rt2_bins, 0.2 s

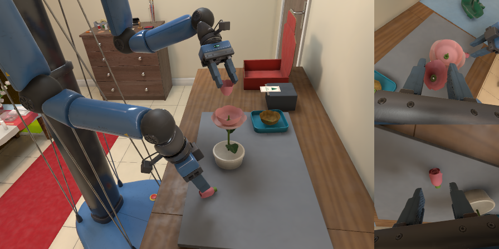R 503 -155 90, 27 25 -93, -68 73 0, 46. L 513 94 264, 50 -57 -65, -75 -66 0, 39. Base. Camera 688 -579 599, -35 74 -57, 92 37 -9

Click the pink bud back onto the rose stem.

0 128 127 124 128 128 128 130 130 123 128 128 128 126 157 128 128 128
